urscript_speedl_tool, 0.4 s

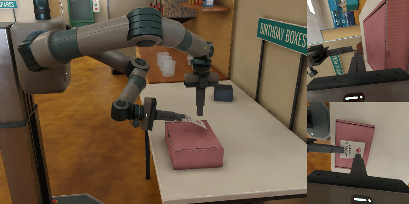R 184 489 1141, 0 100 0, 100 0 9, 0. L 111 513 1149, 98 17 9, -17 99 -1, 0. Base. Camera 1474, -1 36 93, 100 1 0

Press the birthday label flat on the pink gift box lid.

speedl(in_tool([0.001, 0.000, 0.000, 0.00, 0.00, 0.00]), a=5) # right
rq_move(255) # right
speedl(in_tool([0.008, 0.001, -0.003, 0.00, -0.02, -0.02]), a=5) # left
rq_move(255) # left
set_base([0.000, 0.000, 0.000])
